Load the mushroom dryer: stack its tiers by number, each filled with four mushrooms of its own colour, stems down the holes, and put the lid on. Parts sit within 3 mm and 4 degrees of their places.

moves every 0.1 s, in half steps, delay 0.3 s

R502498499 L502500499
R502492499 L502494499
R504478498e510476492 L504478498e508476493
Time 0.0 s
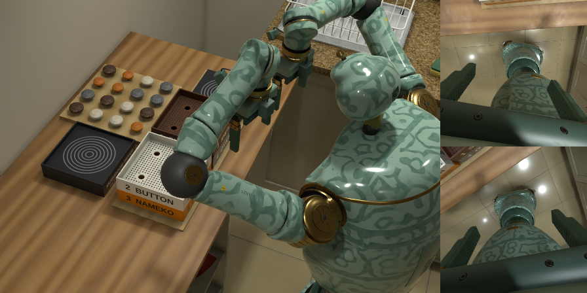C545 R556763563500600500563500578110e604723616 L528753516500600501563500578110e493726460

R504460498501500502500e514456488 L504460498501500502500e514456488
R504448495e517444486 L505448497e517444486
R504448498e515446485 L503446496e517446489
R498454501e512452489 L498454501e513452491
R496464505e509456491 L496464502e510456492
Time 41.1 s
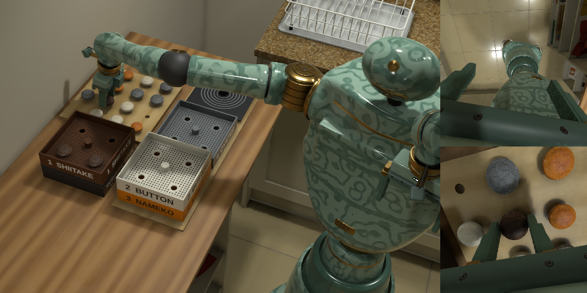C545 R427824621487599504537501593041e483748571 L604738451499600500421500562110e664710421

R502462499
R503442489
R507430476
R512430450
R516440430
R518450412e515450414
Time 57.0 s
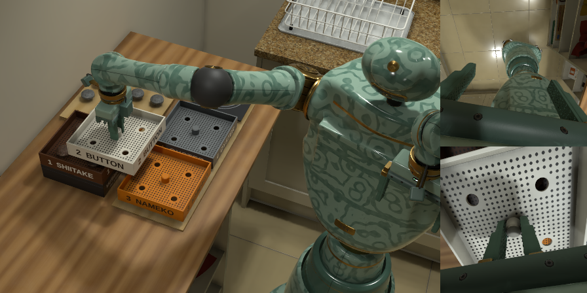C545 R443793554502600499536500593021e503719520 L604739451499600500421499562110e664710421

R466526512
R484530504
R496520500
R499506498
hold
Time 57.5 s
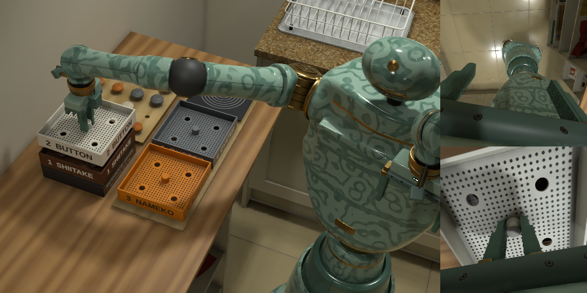C545 R424795561500600499536500593021e491728536 L603738451499600500421500562110e664710421

hold
R502500499
R501502497499498498500
R501506497
R500508500
R500508500
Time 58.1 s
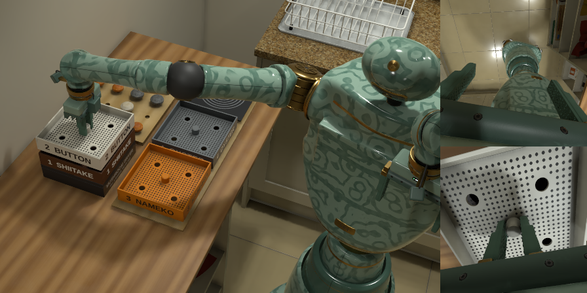C545 R423798561500600499536501593021e490730536 L603738451499600500421500562110e664710421

R502506499
hold
hold
hold
R501498502
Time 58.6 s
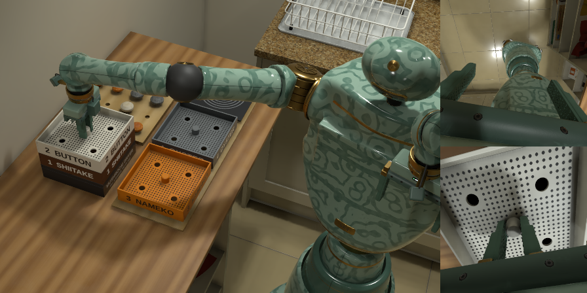C545 R423801561501600499536501593021e490731537 L603738451499600500421500562110e664710421

R499500503
hold
R501500502500500500517
hold
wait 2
R500496500
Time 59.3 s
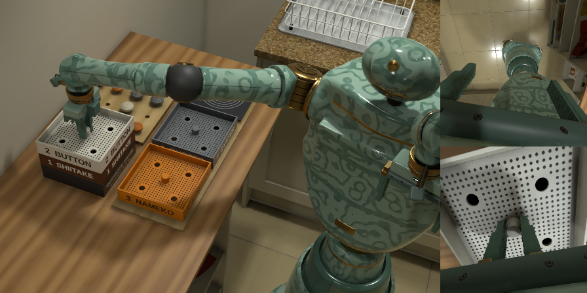C545 R423801561501600499536501593026e489732537 L604738451499600500421500562110e664710421

R500480500
R501462502
R505454509500498500500
R507454517500492500516
R510468526500480500500
R513484536500470500500
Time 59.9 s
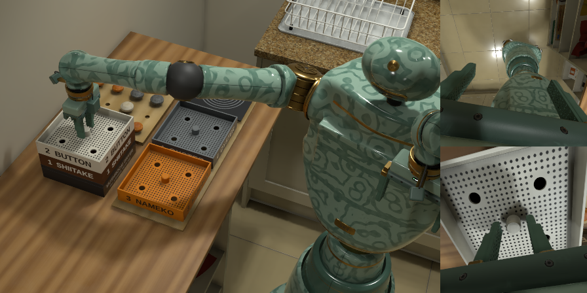C545 R423797561501600499536501593038e490730537 L603739451500600500421500562110e664710421

R514494542500466500500e502482517
R516498546500464500500e500488516
R517500548500462500500e497494515
R517500548500464500500e499494514
R515500549501464502500e498492517
